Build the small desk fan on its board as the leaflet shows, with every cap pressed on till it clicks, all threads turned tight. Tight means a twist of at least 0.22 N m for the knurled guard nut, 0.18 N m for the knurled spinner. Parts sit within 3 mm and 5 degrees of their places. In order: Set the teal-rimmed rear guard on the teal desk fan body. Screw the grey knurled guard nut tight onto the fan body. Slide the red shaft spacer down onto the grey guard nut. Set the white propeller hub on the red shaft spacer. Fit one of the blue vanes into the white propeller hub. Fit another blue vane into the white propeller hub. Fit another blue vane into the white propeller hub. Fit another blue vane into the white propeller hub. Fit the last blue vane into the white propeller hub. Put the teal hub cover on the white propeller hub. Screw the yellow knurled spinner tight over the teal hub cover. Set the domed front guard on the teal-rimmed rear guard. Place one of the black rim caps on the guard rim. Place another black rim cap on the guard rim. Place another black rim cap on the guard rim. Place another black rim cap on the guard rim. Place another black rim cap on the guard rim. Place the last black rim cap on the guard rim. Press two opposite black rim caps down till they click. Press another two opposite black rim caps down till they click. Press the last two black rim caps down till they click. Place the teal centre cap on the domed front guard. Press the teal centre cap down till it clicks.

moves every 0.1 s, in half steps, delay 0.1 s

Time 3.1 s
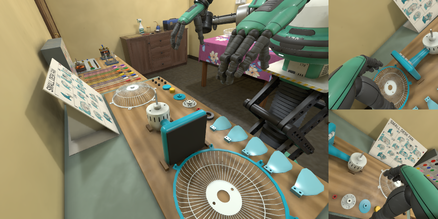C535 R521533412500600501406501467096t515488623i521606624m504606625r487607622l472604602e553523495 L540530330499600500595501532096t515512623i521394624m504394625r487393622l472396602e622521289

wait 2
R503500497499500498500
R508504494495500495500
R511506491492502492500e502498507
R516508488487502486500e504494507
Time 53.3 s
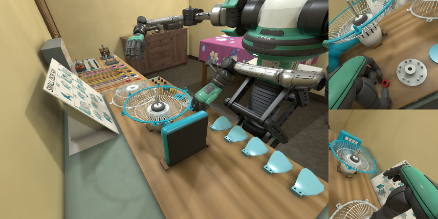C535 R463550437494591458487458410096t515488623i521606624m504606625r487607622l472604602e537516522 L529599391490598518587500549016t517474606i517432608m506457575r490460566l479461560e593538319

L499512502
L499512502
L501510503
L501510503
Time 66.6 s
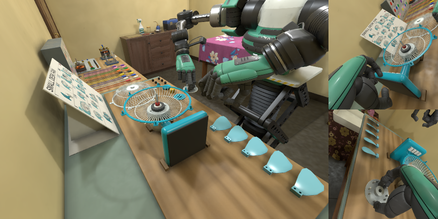C535 R520573406500600498507498400037t515521624i524568626m506578625r491540558l479540552e529518513 L526550328476597509591526467015t517474606i517432608m506457574r490459565l479461559e640521297

R424422422501558498500e451478426
R414442411500554500500r500501499l500501499e447478405
R409458407499552502500e453478394
R408474404499554502500e460480388
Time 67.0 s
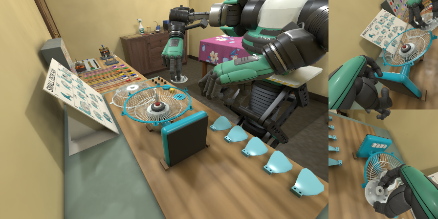C535 R505556392500600498467498406037t515521624i524568626m506578625r490541557l479541551e520513500 L526549328476597509591525467015t517474606i517432608m506457574r490459565l479461559e640521297

R411488407499554502500r500502499e469486391
R433512431499548502500e481496409
R457528455499536502500
R480526482499520502500
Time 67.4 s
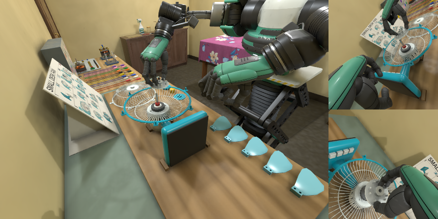C535 R488553374499600499435498424037t515521624i524568626m506578625r490543556l478542551e514510478 L526550328476597509591525467015t517474606i517432608m506457574r490459565l479461559e640521297

hold
R501504503500502500500
hold
R500502500
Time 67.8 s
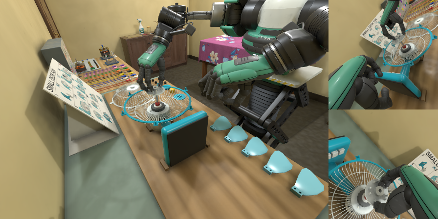C535 R485556371498600498428498430037t515521624i524568626m506578625r490543556l478542551e513511474 L526550328476597509591526467015t517474606i517432608m506457574r490459565l479461559e640521297

R500506500498502499500
R501510503496504498500
R502512505495506496500
R500510504
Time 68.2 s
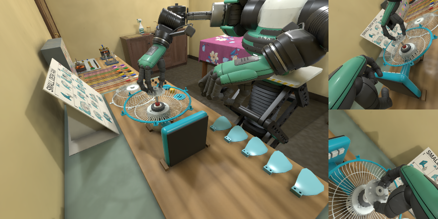C535 R485557371499600497427497431037t515521624i524568626m506578625r490543556l478542551e513511475 L526550328476597509591526467015t517474606i517432608m506457574r490459565l479461559e640521297

R501510503
R502512501
R502512501
R500512500
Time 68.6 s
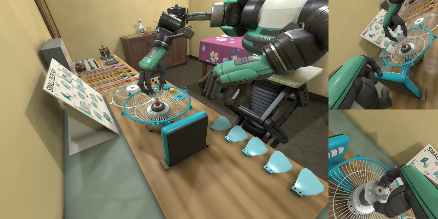C535 R485559372500600496426498433037t515521624i524568626m506578625r490543556l478542551e513513476 L526550328476597509591526467015t517474606i517432608m506457574r490459565l479461559e640521297

hold
hold
hold
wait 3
R502498501500502500500
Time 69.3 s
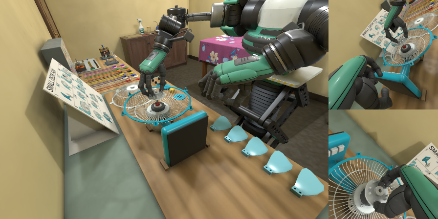C535 R485561372501600496426498433037t515521624i524568626m506578625r490543556l478542551e513513475 L526550328476597509591526467015t517474606i517432608m506457574r490459565l479461559e640521297

hold
R500498500500500500500
hold
R500500500
R502512501
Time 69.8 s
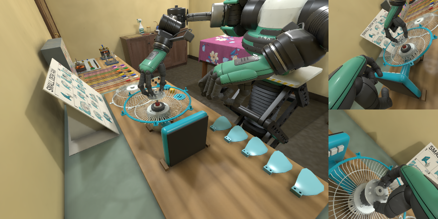C535 R485561372501600496426498433037t515521624i524568626m506578625r490543556l478542551e513513475 L526550328476597509591526467015t517474606i517432608m506457574r490459565l479461559e640521297

R502524501
R499532502
R499534502
R499526502
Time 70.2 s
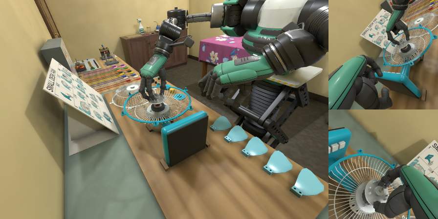C535 R485566372501600496426498433037t516521624i524568626m506578625r490543556l478542551e513515475 L526550328476597509591526467015t517474606i517432608m506457574r490459565l479461559e640521297

R502516501
R502508501
hold
hold
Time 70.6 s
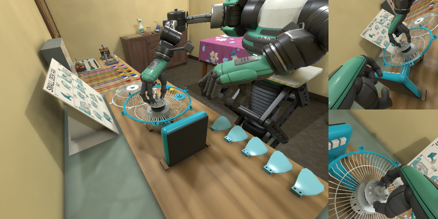C535 R485569372500600496426498433037t516521624i524568626m506578625r490543556l478542551e513517475 L526550328476597509591526467015t517474606i517432608m506457574r490459565l479461559e640521297

R500500500t501509499i500495499m500496500
R500498500t500499500i500499500m500499500
Ri500501500m500501500
Rt500498500i500502500m500502500
Rt500498500i500502500m500502500
Rt500497500i500503500m500503500
Rt500493500i500511500m500508500r500498504l500500502
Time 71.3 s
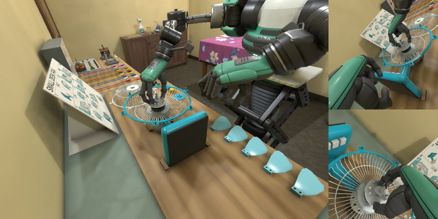C535 R485569372501600496426498433042t516518625i524570626m506580625r490543556l478542551e513517475 L526550328476597509591526467015t517474606i517432608m506457574r490459565l479461559e640521297

Ri500511500m500506500l500499503 Li499500501
Rm500503500r500498507l501498506 Lt501505507i498494509
Rm500498500l500499503 Lt501517516i497481516
Rm500497500r500500504 Lt499529516i498469513
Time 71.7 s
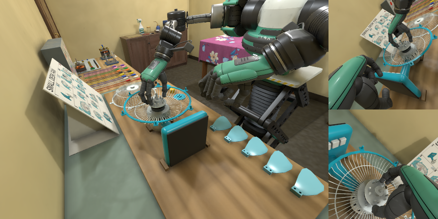C535 R485569372501600496426498433057t515512625i524581626m506586625r490541562l479540555e513517475 L526550328476597509591526467020t517477611i516427615m506457574r490459565l479461559e640521297

Rm500496500r500500502l500500502 Lt498531509i500475506
Rr500500502l500500502 Lt499520502
Lt499509499i501494499
Rl500500502 Lt499503499
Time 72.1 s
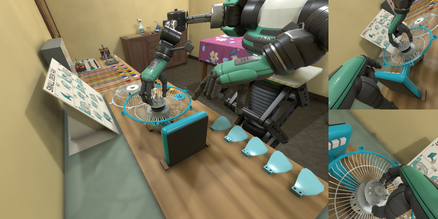C535 R485569372501600496426498433056t516511625i524582626m506582625r490541565l478540557e513517475 L526550328476597509591526467068t516510624i515398625m506457574r490459565l479461559e640521297

Rr500500501 Lt499502499
hold
R501490503500498500500l501499501e500488504 L507506499498504499500t500496501i500505501
R499470506499496502500 L521522499499514497500t500490502i500510502
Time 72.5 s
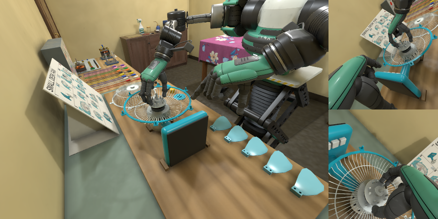C535 R485569372501600496426498433055t516511625i524582626m506582625r490541566l478540559e513517475 L526550328476597509591525466071t515512623i515395624m506457574r490459565l479461559e640521297

R494454528498488504500 L539544496496526494500t500485501i500512501
R485450566495476506500 L556564493494536489500t500487500i500513500
R475454601491466509500 L567578494493544488500t500490500i500511500
R469460618489464508500 L570584497493548488500t500489500i500512500
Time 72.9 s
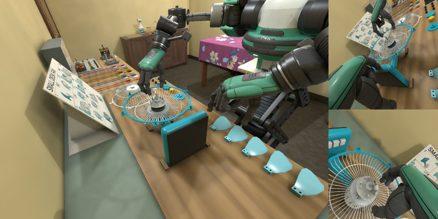C535 R483560380498600494435494425055t516511625i524582626m506582625r490541566l479539560e514514483 L535560327483598510583519448047t516496624i515411625m506457574r490459565l479461559e644522298

R469466622489462508500 L570586497491550487500t500487500i500512500
R469470622490462507500 L569586495488550488500t500495500i500503500e505508503
R468472620489462506500 L560580495489546490500t500501500i500501500
R468474620489462506500 L544566496492536494500t500498500i500503500
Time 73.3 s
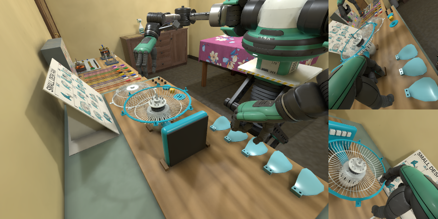C535 R477553405494599485457484411055t516511625i524582626m506582625r490541566l479539560e524515507 L549578326494600506562508422032t515485625i515421625m506457574r490459565l479461559e647525298

R470486612489464506500 L527546499494524495500
R476496588489468504500 L511520501497512496500t500496500
R484504557493476501500 Lt500497500i500503500
R493504525496488500500 Lt500493499i501508499m500500498r500500499l500500499
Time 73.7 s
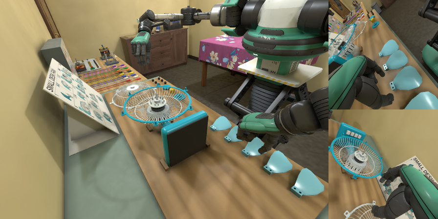C535 R472550425495597476480475405055t516511625i524582626m506582625r490541566l479539560e534516519 L554586326498600503549504413028t515483625i515425625m506457574r490459566l479461559e647527299

R497502507 Lt500499500i500499500m500500501r500500501l500500501
Li500497500m500500501l500500501
hold
hold
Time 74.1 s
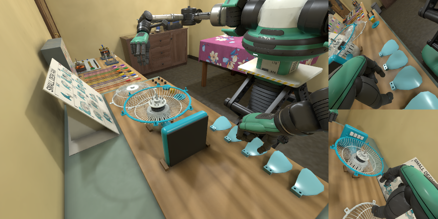C535 R471551427495596474483474405055t516511625i524582626m506582625r490541566l479539560e535516520 L554586326498600503550504413025t515481624i515425625m506457574r490459566l478461560e647527299

hold
R500502500
L499498502
hold
hold
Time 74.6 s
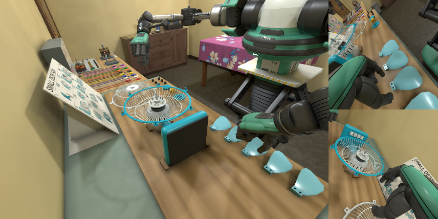C535 R471551427495597474483474405055t516511625i524582626m506582625r490541566l479539560e535516520 L554586326498600503550504413026t515481625i515425625m506457574r490459566l478461560e646527299

L500500500
L500504500t500497500i500502500
L498528504498500499500t500494500i500505500
L497554507
L498556508t500495500i500505500
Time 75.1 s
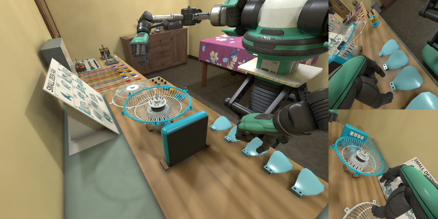C535 R471551427495597474483474405055t516511625i524582626m506582625r490541566l479539560e535516520 L554588326498600503550503413022t515479625i515427625m506457574r490459566l478461560e646528299

L501540503t500496500i500505500
L500518500t499496500
L500506500t499495500i499505500
Lt500495500i500505500
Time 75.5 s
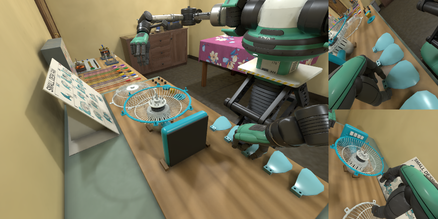C535 R471551427495597474483474405055t516511625i524582626m506582625r490541566l479539560e535516520 L554597327499600503550503413014t515473625i516433625m506457574r490459566l478461560e644531299

Lt500495500i500505500
Lt500494500
Lt500494498i500505498m500500499r500500499l501500499
Lt501490497i501509497m500500497r500500497l501500497
